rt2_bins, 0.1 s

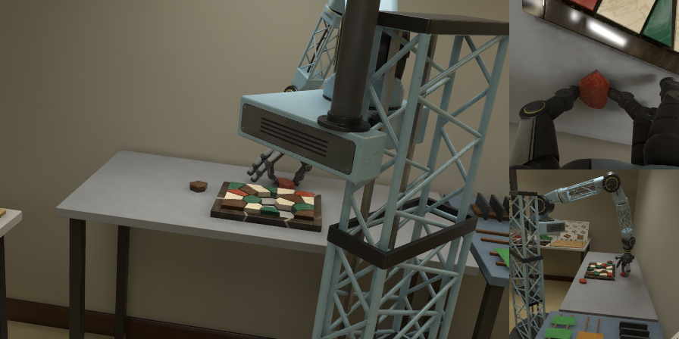R 589 -379 30, 2 3 -100, 51 86 3, 49, tips 0 -37 176, 30 115 165, 0 35 178, -30 115 165. Base. Camera -647 968 681, 68 -66 -33, -67 -74 11

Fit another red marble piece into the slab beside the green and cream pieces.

0 128 128 134 128 128 128 199 128 128 128 128 126 129 128 128 128 128 126 129 128 128 128
